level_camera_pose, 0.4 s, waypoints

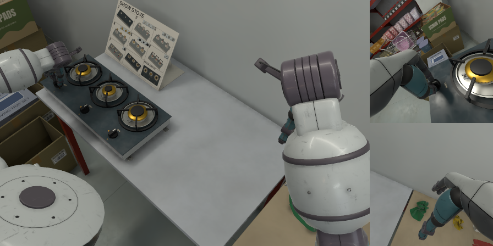R 286 601 486, 0 100 0, 77 0 63, 119, tips 21 -14 152, 30 130 154, 6 130 155. L -573 1063 1090, -3 100 1, 83 3 -56, 4, tips 21 -40 153, 24 -74 155, 8 -55 79. Base. Camera 1183, 1 78 62, 100 -1 0
R572650372500600500577500563119t500500500i500500500m500500500 L357766523497600501583503444004t500500500i500500500m500500500 B500500500

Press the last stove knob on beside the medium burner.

L357768522497600502582504443000t501485495i502515494
